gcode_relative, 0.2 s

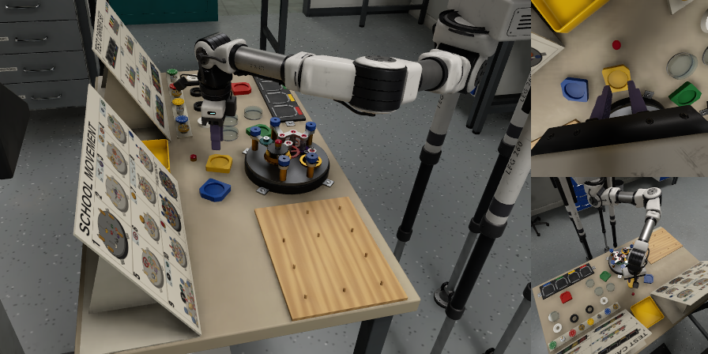R 777 -75 70, -1 0 -100, -32 -95 0, 29. Base. Camera 920 881 702, -21 -77 -61, -97 24 4

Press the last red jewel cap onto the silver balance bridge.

G91 G1 X30.7 Y-15.2 Z-16.8 A-0.1 B0.0 C-0.8 S28.8
